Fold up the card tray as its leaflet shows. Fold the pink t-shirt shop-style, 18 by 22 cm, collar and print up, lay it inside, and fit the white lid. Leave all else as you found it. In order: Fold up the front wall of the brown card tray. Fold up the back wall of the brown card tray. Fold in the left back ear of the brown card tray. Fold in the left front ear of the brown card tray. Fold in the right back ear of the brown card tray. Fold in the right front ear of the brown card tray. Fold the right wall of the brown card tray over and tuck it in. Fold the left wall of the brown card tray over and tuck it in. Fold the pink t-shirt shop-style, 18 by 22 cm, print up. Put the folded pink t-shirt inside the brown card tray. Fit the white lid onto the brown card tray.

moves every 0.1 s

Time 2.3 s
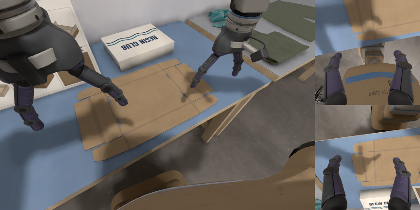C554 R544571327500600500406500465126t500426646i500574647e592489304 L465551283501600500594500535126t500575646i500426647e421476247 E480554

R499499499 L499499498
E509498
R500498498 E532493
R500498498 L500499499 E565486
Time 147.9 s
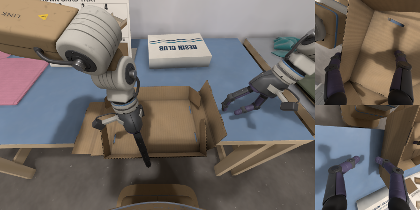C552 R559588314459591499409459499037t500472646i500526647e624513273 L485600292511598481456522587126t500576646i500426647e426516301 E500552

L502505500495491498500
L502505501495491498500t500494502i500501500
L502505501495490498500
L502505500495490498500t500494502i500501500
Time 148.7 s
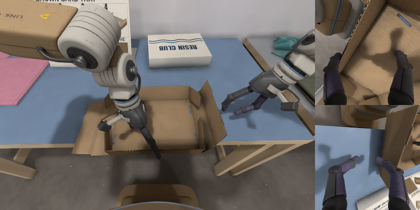C552 R559588313459591499409459499037t500472646i500526647e624513272 L488600294516597482439524575126t500576645i500425646e425518301 E500552

L499505497496497498500
L498505497
Li500502501
Lt500491504
hold
Li500503501
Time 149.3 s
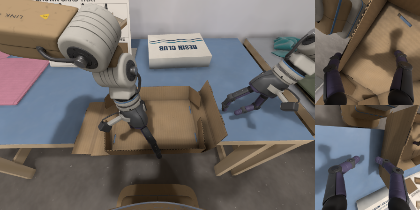C552 R559588313459591499409459499037t500472646i500526647e624513272 L488600295516597483438524575126t500576646i500425646e425518301 E500552

Lt500491503
L499505497495497498500t500490503
L500505498495495498500
L500505498496494498500i500502501
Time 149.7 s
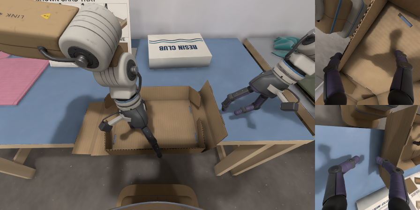C552 R559588313459591499409459499037t500472646i500526647e624513272 L489599295516597483436524573126t500576645i500426646e425518301 E500552

L500505498496494498500
L500505498496494497500
L500505498496495497500t500490504
L499505497496496498500
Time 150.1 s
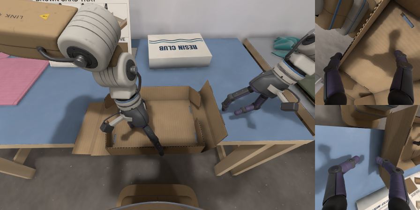C552 R559588313459591499409459499037t500472646i500526647e624513272 L489599296518597484432524570126t500575646i500426647e425519301 E500552

L499506497
hold
Li500501501
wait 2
R496498499
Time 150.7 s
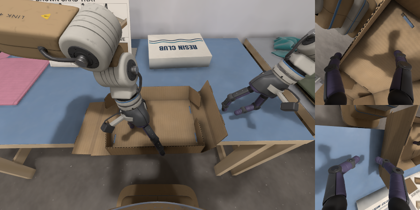C552 R559588313459591499409459499037t500472646i500526647e624513272 L490599296517597484432523569126t500575646i500425646e425519301 E500552

R494498499 Li500503501
R491498498500500501500 Lt500490503
R488498498
R488498499
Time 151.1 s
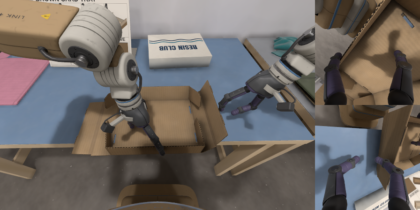C552 R556588313458591499409458499037t500472646i500526647e623513274 L490600296517597484432523569126t500575646i500426646e425519301 E500552

R488497499501499500500
R488496499 Li500503501
R487495498
R487495498
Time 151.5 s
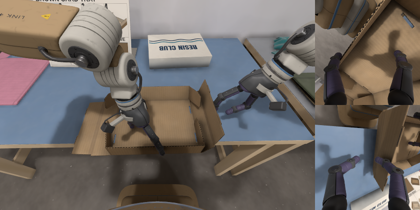C552 R551587313458591499409458498037t500472646i500526647e620512276 L490600296517597484432523569126t500575646i500426646e425519301 E500552

R488495499i500501500
R488495499e492494505
R488496499
R488496499500500499500
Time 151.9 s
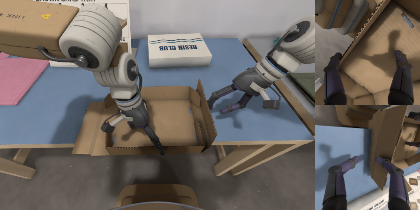C552 R546585313458591499409458498037t500472646i500526646e617510278 L490600296517597484432523569126t500575646i500426646e425518301 E500552

R487496499
R487496499500500499500
R487496498500500498500
R488496498500500497500i500502500
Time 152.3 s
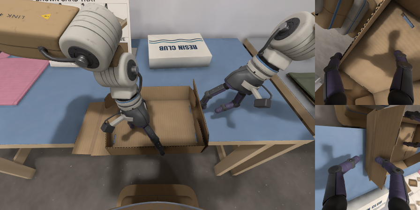C552 R541584313460592499408460498037t500472646i500526646e613508281 L490600296517597484432523569126t500575646i500426646e425518301 E500552

R488496499501500497500 Li500503502
R489497499501500497500
R492498499500500498500
hold
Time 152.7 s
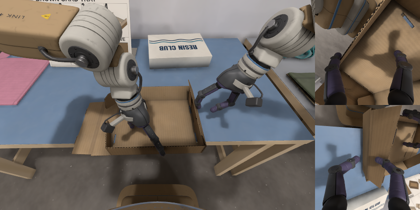C552 R537583313464593499407464498037t500472646i500526646e608506283 L490599296518597484432524569126t500575646i500425647e425519301 E500552

Ri500502501
Ri500503501 Lt500490504i500505502
Li500505501
Ri500503501 Lt500490504
R498499499 Li500505501
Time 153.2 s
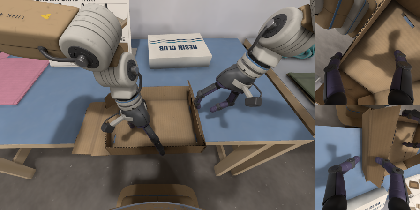C552 R537583313463593499407463498037t500472646i500526646e608506284 L490599296517597484432523569126t500575646i500427647e425519301 E500552

R498499499500500499500
R497499499500500498500i500504501 Li500503501
R495498499500500497500
R492498499500500496500 Li500502501
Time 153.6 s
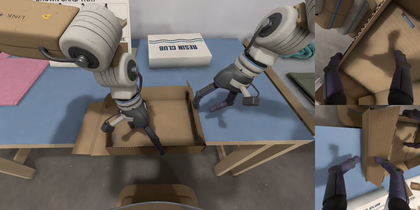C552 R536583313467594499406467498037t500472646i500526647e606505284 L490600296517597484432523569126t500575646i500427647e425518301 E500552

R490499499501500495500
R489499499501500494500 Li500502501
R489499499500501494500 Lt500491503
R490500499500500493500i500506501 Li500502501
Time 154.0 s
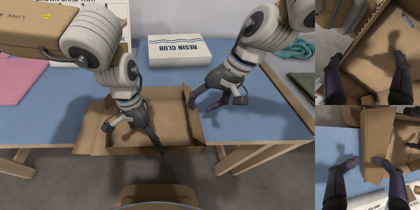C552 R533584313475597499403475498034t500472646i500524646e599502287 L490600296517597484431523569126t500575646i500427647e425518301 E500552

R490502499501500493500i500508502
R490503499501500492500i500509502
R490504499500500492500i500510502
R491505499500500492500i500511502
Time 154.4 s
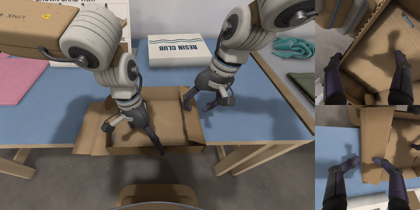C552 R530585313486599500401486498033t500472646i500523646e588499290 L490600296517597484431523569126t500575646i500426646e425519302 E500552

R492506499500500492500i500512503
R494505499501500493500i500513503
R496504499501500495500i500514503
R497503498500500497500 Lt500492503
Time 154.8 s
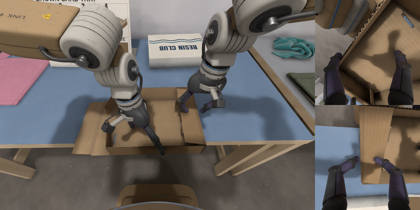C552 R529587313495600500400495498036t500472646i500526646e580499292 L490600296517597484431523569126t500575646i500426646e426518302 E500552

Ri500513502 Li500502501
Ri500512502
hold
hold
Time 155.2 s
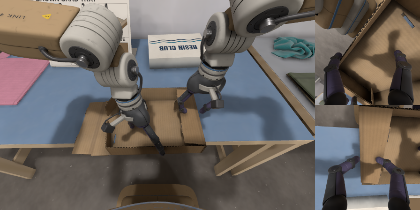C552 R529587313495600500400495498039t500472646i500529647e579499292 L490600296517597484431523569126t500575646i500426647e426519302 E500552

R499501499500500499500
R500502499i500509502
R500503499500500498500
R500503499i500507501
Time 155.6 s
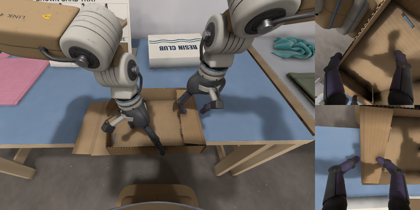C552 R529588313496600500400496498041t500472646i500531647e579499292 L490600296517597484431523569126t500575646i500426647e426519302 E500552

R500504499500500498500i500505501
R500504499500500498500e493500501
R500504499500500498500i500503501e492500501
R501504499500500498500i500502501
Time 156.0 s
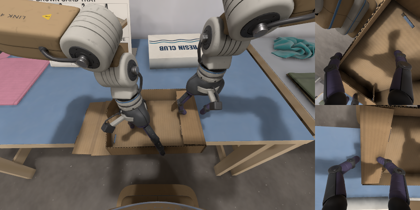C552 R529589313498600500400498498042t500472646i500532647e577498292 L490600296518597484432523569126t500575646i500426647e426519302 E500552

R501505499500500498500i500501501
R501505499500500498500i500500501
R501505499500500498500i500498500
Ri500497500
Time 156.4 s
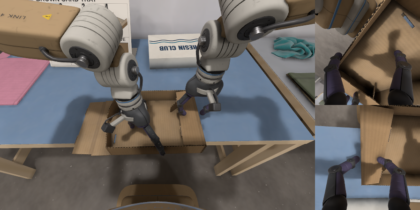C552 R529590313499600500400499498043t500472646i500532647e577499292 L490600296518597484432523569126t500575646i500426647e426519302 E500552

R501503499500500498500i500496500
hold
Ri500495500 Lt500493502
Ri500494500
Ri500493500
hold
Ri500492500 L499504497
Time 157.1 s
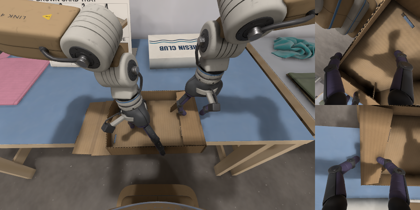C552 R529590313499600500400499498041t500472646i500531647e576499293 L490600296518597484432524569126t500575645i500426647e426519302 E500552

Ri500491500 L499500497t500492503
Ri500491500 L499494498
Ri500491500 L499485499i500501501
Ri500492499 L500478500t500501500e494487496
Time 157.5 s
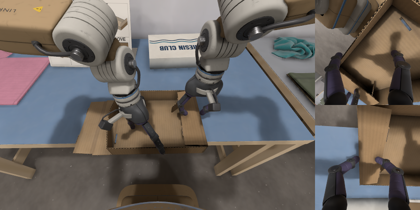C552 R529590313499600500400499498038t500472646i500527647e577499292 L490595295519596482431527568124t500568648i500427647e425517301 E500552

L501475500t500505498
L501475499t500506498
L500475500i500499499
L499477501
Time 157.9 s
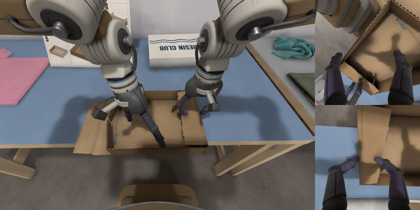C552 R529590313499600500400499498037t500472646i500526647e576499292 L490585296520596481431527567126t500574646i500427647e423511299 E500552

Rt500501500 L498481505501502502500e504480492
Ri500495500 L497487510504505504500e510476490
L496492516506507505500e515480491
L494495520507508506500
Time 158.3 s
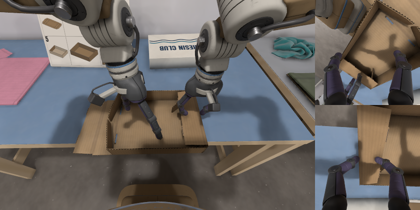C552 R529590313499600500400499498037t500472646i500526647e576499292 L488580302513598486435519574126t500575646i500426647e426502295 E500552

Ri500496500 L493497521507508507500
Rt500501500 L493498521507508507500e519487492
L495499521508508507500e520486490
L496500521509508506500e519490492
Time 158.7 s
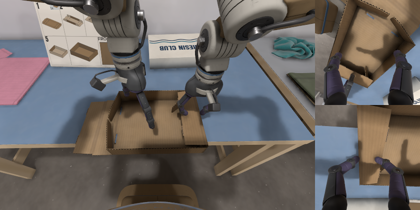C552 R529590313499600500400499498037t500472646i500526647e576499292 L485580311502600496444505583126t500575646i500426647e434496291 E500552

L498502520509508505500
L500504520510508505500
Rt500501500i500497500 L501504520510508505500
L501505520510509505500
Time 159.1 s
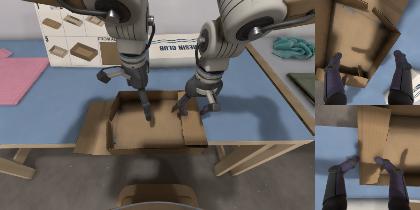C552 R529590313499600500400499498037t500472646i500526647e576499292 L485582321495599509455490589126t500575646i500426647e441495290 E500552

L501507517509508504500
L501510514508507504500
L501514509505504502500
L500519504
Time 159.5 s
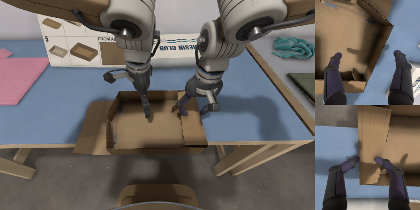C552 R529590313499600500400499498037t500472646i500527647e576499292 L485588327492598518463480591126t500575646i500426647e445497290 E500552

Rt500501499 L500522501501500500500
L500522500
L500517499
Rt500501500i500497499 L500513498
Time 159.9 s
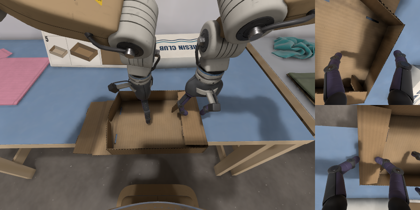C552 R529590313499600500400499498037t500473645i500526647e576499292 L485596327492598519463479591126t500575646i500426647e446503293 E500552

L500506498
Ri500498500
hold
hold
L499500500
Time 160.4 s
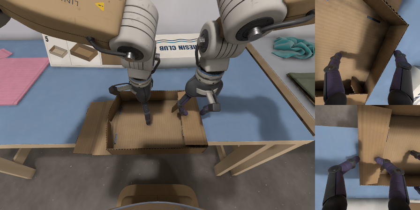C552 R529590313500600500400500498037t500473646i500527646e576499292 L485598327492598519463479591126t500575646i500426647e446504294 E500552

L499503500
R501502499t500500501 L499505500
L499506500
L500506500
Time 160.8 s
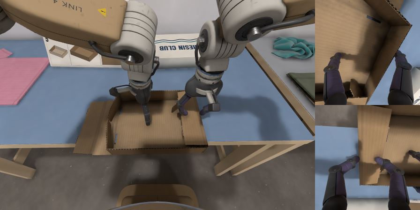C552 R529590313500600500400500498037t500473646i500527646e576499292 L484600328492598519463479591126t500575646i500426646e446505294 E500552

L500506500
Ri500498501 L500506500
L500506499
hold
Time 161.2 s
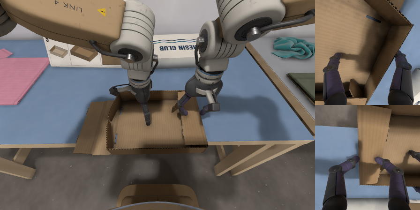C552 R529590313500600500400500498037t500472647i500526646e576499292 L484601328493598517463482591126t500575646i500425646e446506295 E500552

L500505499i500502501
Rt500500499 L500505499
L500506499
Ri500499501 Li500503502
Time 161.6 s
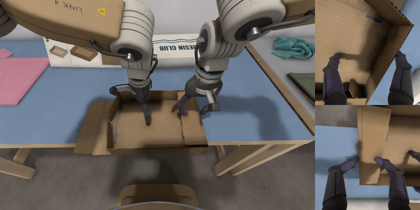C552 R529590313500600500400500498037t500472646i500526646e576499293 L484601329493598516463483591126t500575646i500424646e446507295 E500552

Rt500501500
hold
Li500504502
Ri500500501
hold
Li500505502
L499506498504498502500
L498506497504495502500
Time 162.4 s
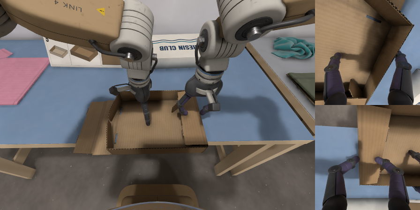C552 R529590313500600500400500498037t500472646i500526647e576499293 L484601328494599515462483591126t500575646i500425646e445507296 E500552

L497506497504493502500
Ri500501501 L497506497504493502500i500505502
L498506497504494502500
L499506498i500506502
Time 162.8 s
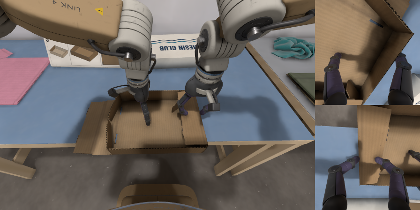C552 R529590313500600500400500498037t500472646i500526647e576499293 L483601328492599515455483587126t500575646i500425646e445507296 E500552

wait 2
R502502499 Li500507502
R502501499 Li500507503
R501500499
R501498499 Li500508503
R501497499i500501500 Lt500499500i500508503
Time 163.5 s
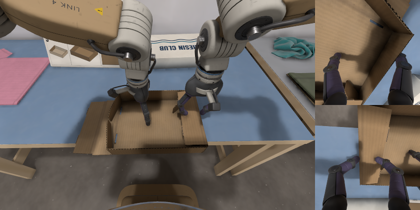C552 R529590313500600500400500498037t500473646i500527647e576499292 L483601328492599515454483587126t500575646i500425646e445507296 E500552

R500496499
R500496499t500499500 Li500509503
R500496499
R500497499 Li500509504
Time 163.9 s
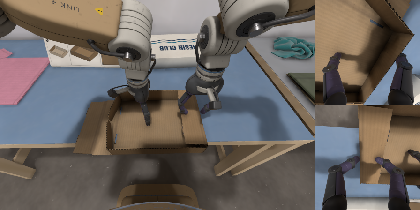C552 R530588313500600500400500498038t500472646i500528647e576498292 L483601327492599515454484587126t500575646i500425646e445507296 E500552

R500498499
Ri500499500
Li500510504
hold
Lt500499501
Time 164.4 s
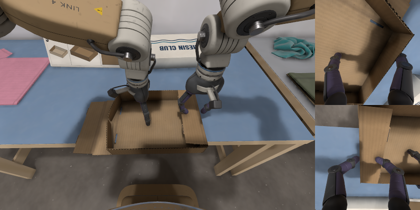C552 R529588313500600500400500498038t500472646i500527647e576498292 L483601328492599514454484587126t500575646i500425646e445507296 E500552

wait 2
R501500499 Li500511504
R501502499
R502504499 Lt500498501
R502505499500501500500
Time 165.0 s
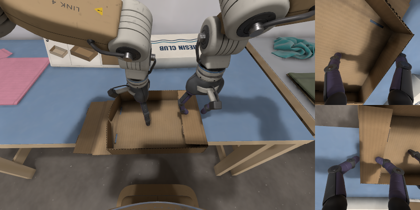C552 R530589313500600500400500498039t500472646i500528647e576498292 L483601328492599515454483587126t500575646i500425646e445507296 E500552

R502505499 Lt500497501
R501505499500500500500i500498500 Li500512504
R501505499
R501506499
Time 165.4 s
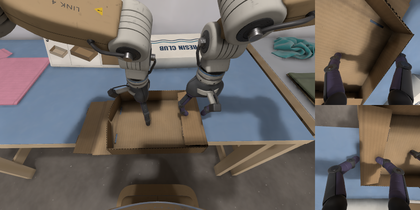C552 R530591313500600500400500498039t500472646i500528647e577500293 L483601328492599515454484587126t500574646i500425646e445507296 E500552

R500506499
R500506499 Lt500498500i500512504
R501506499i500498500
R501506499 Li500513504
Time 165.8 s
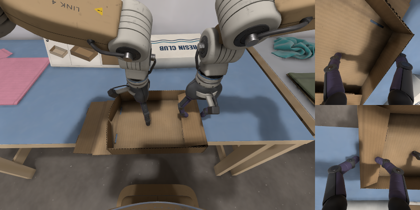C552 R530593313500600500400500498037t500472646i500526646e577501294 L483601328492599514454484587126t500574646i500425646e445507296 E500552

R500506499
R500506499 L500505499505499503500t500500501
R501507499i500501501
R501506499
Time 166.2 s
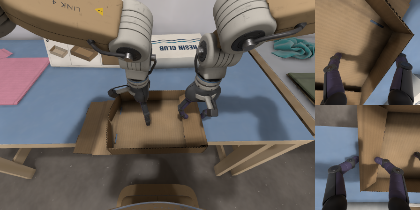C552 R530596313500600500400500498036t500472646i500525646e577503295 L483601327492599515454483587126t500575646i500426646e445507296 E500552

R500505499i500501501
R500504499i500501501
hold
hold
